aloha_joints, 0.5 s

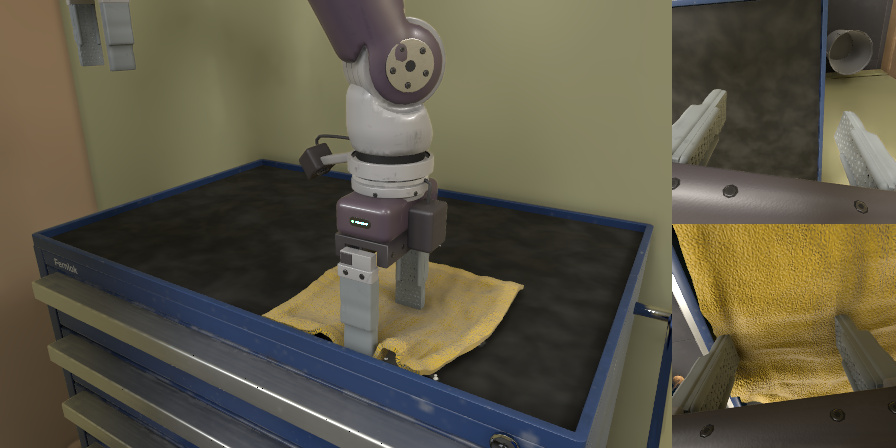R joints 25 58 26 65 0 31 49, 483 -388 15, 0 0 -100, 97 26 0, 84. L joints -24 29 5 109 0 38 24, 413 31 227, 0 0 -100, 0 100 0, 94. Torso joints 926. Camera 167 -679 274, 61 70 -36, 75 -66 -1
[-0.425, 0.498, 0.080, 1.902, 0.000, 0.662, 0.425, 1.00, 0.442, 1.019, 0.451, 1.134, 0.002, 0.533, 0.862, 0.89, 0.926]

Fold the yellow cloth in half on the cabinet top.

[-0.426, 0.499, 0.079, 1.899, -0.001, 0.665, 0.427, 1.00, 0.531, 1.230, 0.297, 0.886, -0.007, 0.721, 0.781, 0.89, 0.926]
